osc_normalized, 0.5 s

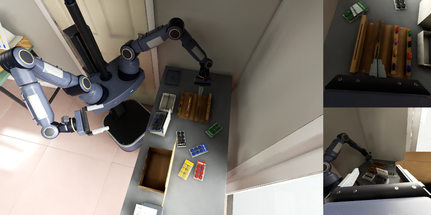R 385 -219 393, 39 91 -16, 90 -41 -12, 110. L 527 410 75, 29 -40 -87, -82 -58 0, 1. Base. Camera 869 -263 1131, -38 32 -87, 70 71 -4

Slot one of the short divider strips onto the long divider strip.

[-0.001, -0.002, 0.000, 0.000, 0.000, 0.000, -1.00, -0.230, -0.162, 0.377, 0.025, 0.028, 0.562, 1.00, 0.000, 0.000, 0.000]
